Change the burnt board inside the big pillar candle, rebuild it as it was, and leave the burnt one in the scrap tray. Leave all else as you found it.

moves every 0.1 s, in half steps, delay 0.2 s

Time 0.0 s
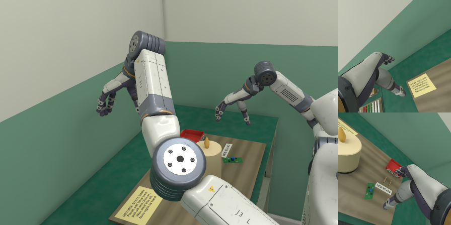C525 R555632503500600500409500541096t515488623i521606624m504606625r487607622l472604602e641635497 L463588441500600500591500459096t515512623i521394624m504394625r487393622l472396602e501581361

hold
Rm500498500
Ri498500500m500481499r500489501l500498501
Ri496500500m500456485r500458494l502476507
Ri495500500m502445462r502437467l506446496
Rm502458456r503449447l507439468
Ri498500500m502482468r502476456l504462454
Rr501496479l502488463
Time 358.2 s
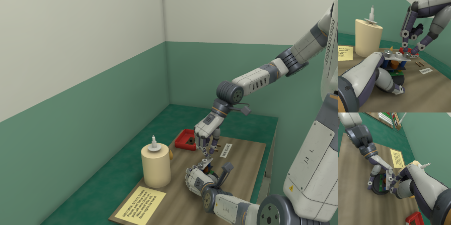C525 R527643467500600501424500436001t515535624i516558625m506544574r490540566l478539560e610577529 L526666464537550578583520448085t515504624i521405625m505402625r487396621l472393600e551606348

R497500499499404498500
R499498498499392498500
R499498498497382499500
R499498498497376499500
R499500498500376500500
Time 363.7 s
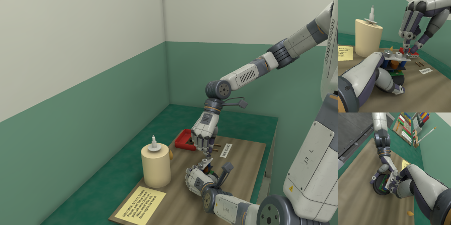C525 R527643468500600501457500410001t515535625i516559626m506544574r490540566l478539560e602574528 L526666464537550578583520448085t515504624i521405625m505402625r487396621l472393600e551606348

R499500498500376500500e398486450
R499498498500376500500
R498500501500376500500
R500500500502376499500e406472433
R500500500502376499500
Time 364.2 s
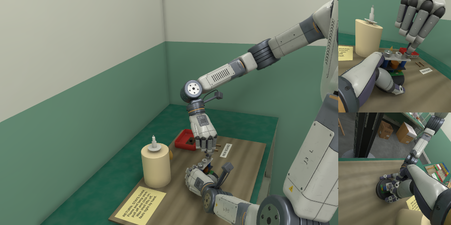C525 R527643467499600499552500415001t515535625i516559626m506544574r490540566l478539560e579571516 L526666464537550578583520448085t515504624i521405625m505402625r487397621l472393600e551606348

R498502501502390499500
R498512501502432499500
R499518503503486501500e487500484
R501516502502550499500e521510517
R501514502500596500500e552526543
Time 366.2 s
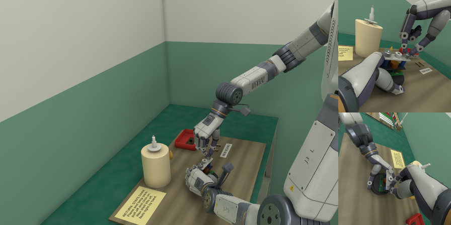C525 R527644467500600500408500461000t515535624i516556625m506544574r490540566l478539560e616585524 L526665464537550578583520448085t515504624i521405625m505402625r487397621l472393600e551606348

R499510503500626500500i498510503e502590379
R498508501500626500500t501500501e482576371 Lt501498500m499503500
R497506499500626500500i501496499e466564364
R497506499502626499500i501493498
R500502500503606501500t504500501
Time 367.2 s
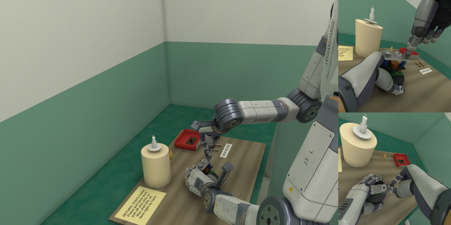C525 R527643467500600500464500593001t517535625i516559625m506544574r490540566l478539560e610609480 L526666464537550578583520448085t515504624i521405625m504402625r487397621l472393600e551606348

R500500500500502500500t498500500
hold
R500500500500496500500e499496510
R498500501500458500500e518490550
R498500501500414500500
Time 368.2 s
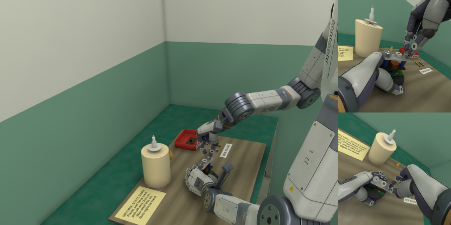C525 R527643467500600501409500542001t515535625i516558625m506544574r490540566l478539560e618599507 L526666464537550578583520448085t516504624i521405625m504402625r487397621l472393600e551606348

R500498500497380499500
R500500500497388499500
R498498504497400499500
R499498503497408499500e439426538
R498498504498410501500
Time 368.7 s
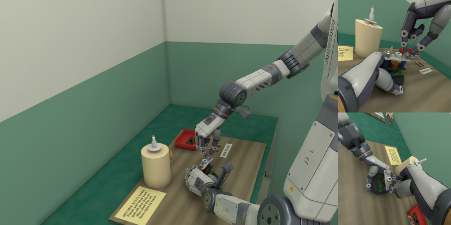C525 R527643467500600501415501448001t515535625i516558625m506544574r490540566l478539560e611578529 L526666464537550578583520448085t516504624i521405625m504402625r487397621l472393600e551606348

R497500502498412501500 Lt499498500m500502500
R497500499497406499500
R499498498497394499500
R497498499498384501500
R497498499500378500500
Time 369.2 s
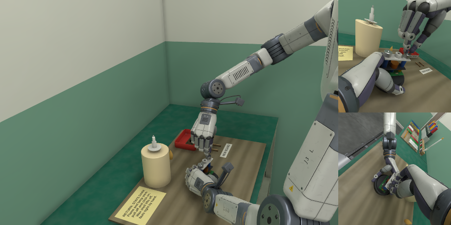C525 R527643468500600500476500403001t515535625i516558625m506544574r490540566l478539560e596571528 L526666464537550578583520448085t515504624i521405625m505402625r487397621l472393600e551606348

R499500498502376499500e398486435
R499500498502376499500
R500500500502376499500
R500502500502376499500e421480430
R498504501502394499500
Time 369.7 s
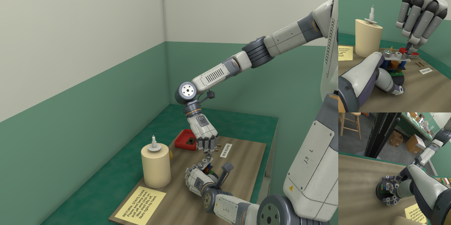C525 R527643467500600499570500429001t515535625i516558625m506544574r490540566l478539560e573568513 L526666464537550578583520448085t515504624i521405625m505402625r487397621l472393600e551606348

R498512501502436499500
R499518503503492501500
R501516502503556501500
R499512503501600502500e551520548
R498512504500622500500i500502501e571522564 Lt500498501
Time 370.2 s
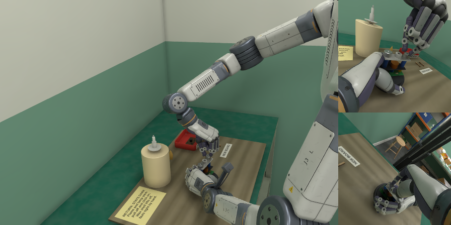C525 R527644467500600499597499474001t515535625i516558625m506544574r490540566l478539560e567567507 L526666464537550578583520448085t515504624i521405625m505402625r487397621l472393600e551606348

R498512504500626500500e587520570
R499512503500626500500e597520571
R501512504501626502500i499503501e603516566
R501512504501628502500t500501499i499504501e604512561
R501512504500620500500i499505501e594504548
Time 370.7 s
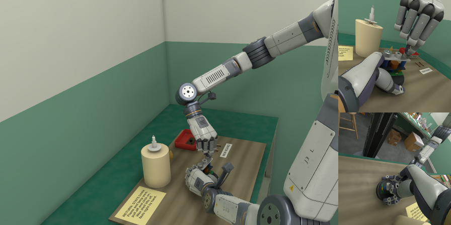C525 R527644467500600500531500405000t515534625i517556625m506544574r490540566l478539560e587571523 L526666464537550578583520448085t515504624i521405625m505402625r487397621l472393600e551606348

R501512504500608500500e578504535
R501512502500596500500i499506502e570520516
R501512502500590500500e568534501
R503512501498590501500
R503512501500590500500i498508502
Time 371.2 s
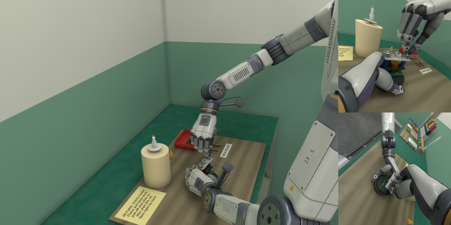C525 R527644467500600500444500417000t515535624i516556625m506544574r490540566l478539560e606574530 L526666464537550578583520448085t515504624i521405625m505402625r487397621l472393600e551606348

R502512499500598500500
R500512500500608500500i498509502
R498512501500620500500i498510502
R499510503501624502500t501500501
R498508501501626502500i500501500e502588375
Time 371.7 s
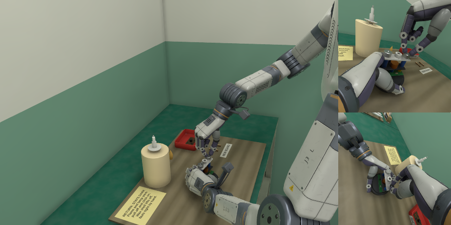C525 R527645467500600500401500483001t514536624i515560626m506544574r490540566l478539560e618591518 L526666464537550578583520448085t515504624i521405625m505402625r487397621l472393600e551606348

R500508500501626502500i501495499e481574369
R499510498500628500500t504499501i501494499e462560362
R499510498500626500500t505498501e451544363
R499502498502596499500t506498501
R500492500503552501500t507497501
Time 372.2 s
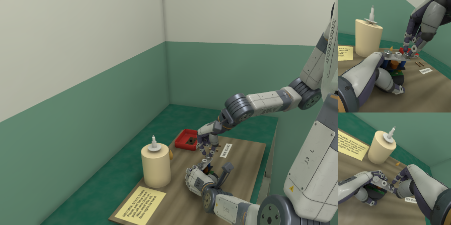C525 R527644467500600499436501577000t512537624i516560626m506544574r490540566l478539560e613607487 L526665464537550578583520448085t515504624i521405625m505402625r487397621l472393600e551606348

R498488501i500498499
Rt502499500
R501496502t498501500
Rt497501499
hold
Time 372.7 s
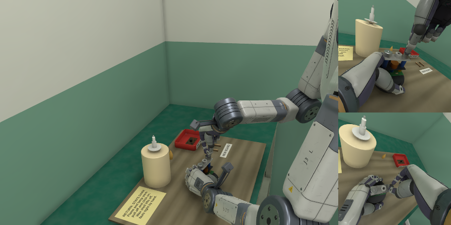C525 R527643467500600500465500594002t518534625i516558625m506544574r490540566l478539560e609609480 L526666464537550578583520448085t515504624i521405625m505402625r487397621l472393600e551606348

R498500501500490500500
R498500501500450500500t499500500
R500500500500406500500e543476599
R501502502500382500500
R501500502500376500500e541442636
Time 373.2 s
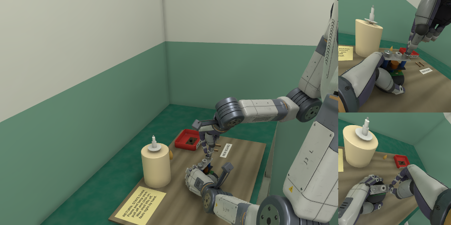C525 R526643467500600501447500585001t515535624i516558625m506544574r490540566l478539560e614607489 L526666464537550578583520448085t515504624i521405625m505402625r487397621l472393600e551606348

R500500500498376501500
R502498499498376501500
R502500499497378499500
R501500502497382499500
R499500503498392501500
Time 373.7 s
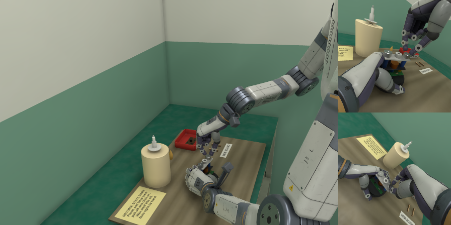C525 R527643467500600501400500497001t515535624i516558625m506544574r490540566l478539560e618590519 L526666464537550578583520448085t515504624i521405625m505402625r487397621l472393600e551606348

R498498504498402501500
R497498502498410501500e433428537
R498498504497412499500
R498498504499412498500
R498498501499404498500
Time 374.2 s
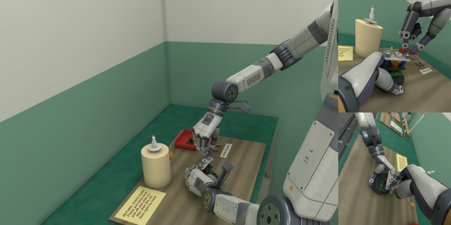C525 R527643467500600501437501423001t515535624i516558625m506544574r490540566l478539560e605572531 L526666464537550578583520448085t515504624i521405625m505402625r487397621l472393600e551606348

R499500498498392501500
R499500498498380501500
R499500498500376500500
R497504499501400497500
R497514499501444497500
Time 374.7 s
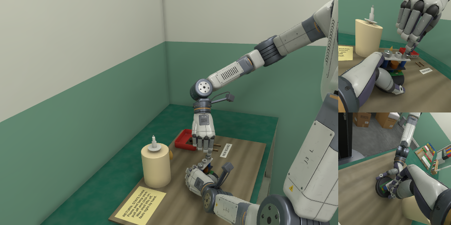C525 R527643467499600500520500402001t515535624i516558625m506544574r490540566l478539560e586571522 L526666464537550578583520448085t515504624i521405625m505402625r487397621l472393600e551606348

R500518500502508499500e501504497
R503514501501568502500e552508535
R503512505501608502500i499502501e587510556
R502510506500622500500e596508555
R501510504500618500500i499504502
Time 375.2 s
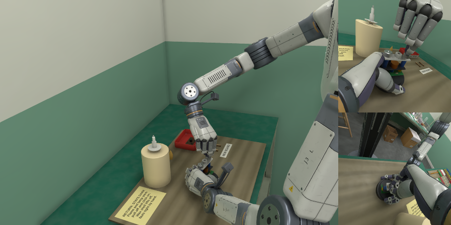C525 R527644467500600500526500403001t514534624i516556624m506544574r490540566l478539560e588572523 L526666464537550578583520448085t515504624i521405625m505402625r487397621l472393600e551606348

R501512502500604500500t501501500
R501512502500594500500e571524513
R504512502500590500500t502501500i499505501e568538498
R503512501500590500500t502502500i499506501e567548485
R503512501500590500500i499507502e560558470
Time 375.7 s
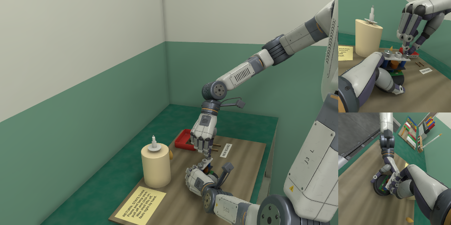C525 R526644467500600500441500419000t514534624i516555625m506544574r490540566l478539560e606575530 L526666464537550578583520448085t515504624i521405625m505402625r487397621l472393600e551606348

R502512499500598500500
R500510500500610500500i499507502
R500510500499620503500
R498508501499626503500t503501500
R499508498501626502500i500497499e498584372
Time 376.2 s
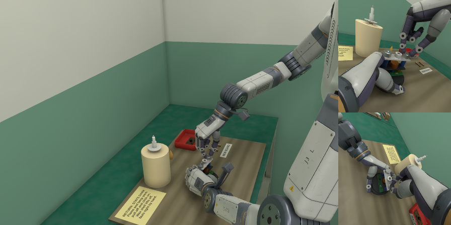C525 R527645467501600500401501487003t513535624i515563627m506544574r490540566l478539560e619592517 L526666464537550578583520448085t515504624i521405625m505402625r487397621l472393600e551606348

R496506498501626502500t505501500i500496499e474568366
R496504498501626502500t506502500i501495499
R497504499501622502500t506503500i501495499
R499496498503588501500t507504500i501495499e456520407
R497486499503544501500i501494498
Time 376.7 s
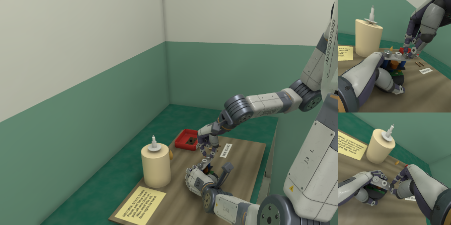C525 R527645467500600499439501579005t513533625i515562626m506544574r490540566l478539560e614608485 L526666464537550578583520448085t515504624i521405625m505402625r487397621l472393600e551606348

R497486502i501493498
hold
Rt497499499i499501500
R500498500i499503501
Rt496498500
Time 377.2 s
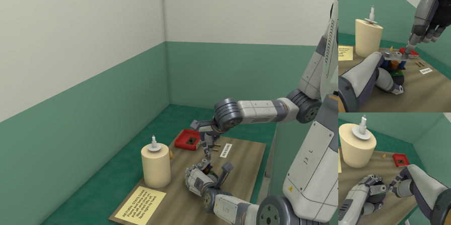C525 R527643467500600500464500593000t519537625i516556625m506544574r490540566l478539560e610609480 L526666464537550578583520448085t515504624i521405625m505402625r487397621l472393600e551606348

R498500501500486500500t498490500i499511500
R498500501500452500500t499488500i499512500
R500498500500420500500
R501496502500404500500t500495500e544470607
R501498502498400501500i500501500
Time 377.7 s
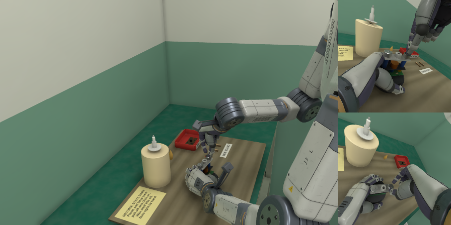C525 R527643467500600501447500585014t515527624i515567625m506544574r490540566l478539560e614607488 L526666464537550578583520448085t515504624i521405625m505402625r487397621l472393600e551606348

R501498502498400501500
R500498500498400501500e518440608
R500496500498400501500
R500496500498414501500
R501498502498450501500
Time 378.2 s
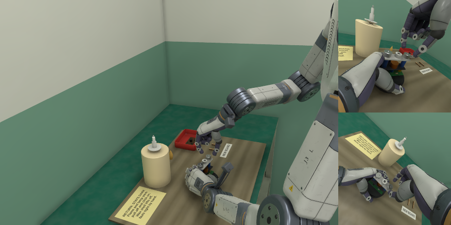C525 R527642467500600501401500517018t515524624i515570625m506544574r490540566l478539560e619595513 L526666464537550578583520448085t515504624i521405625m505402625r487397621l472393600e551606348

R500498500498480501500
hold
hold
hold
hold
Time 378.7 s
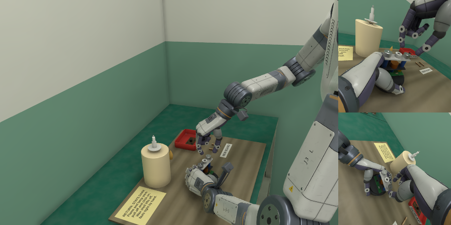C525 R527642467499600500401499486018t515524624i515570625m506544574r490540566l478539560e619590519 L526666464537550578583520448085t515504624i521405625m505402625r487397621l472393600e551606348

hold
R498512501t500505500i500495500
R498524501
R498526501i500495500
R498518501t500504500i500495500
Ri500495500
Rt500499500i500495500
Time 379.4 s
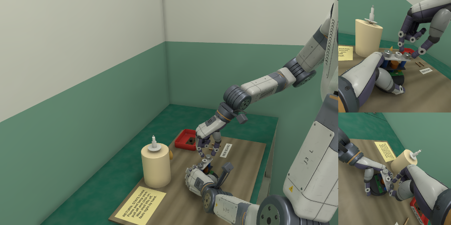C525 R526645467499600500401499486011t515528624i515565625m506544574r490540566l478539560e619591518 L526666464537550578583520448085t515504624i521405625m505402625r487397621l472393600e551606348

Ri501494500
R500502500500506500500t501508498i501492498
R500502500499536498500t503524492i504480491m500500497r500500498l501500498
R502502499499568498500t504537485i506469483r500500497
R502500499500588500500t505539482i507466480m500500497l501500497e503558417
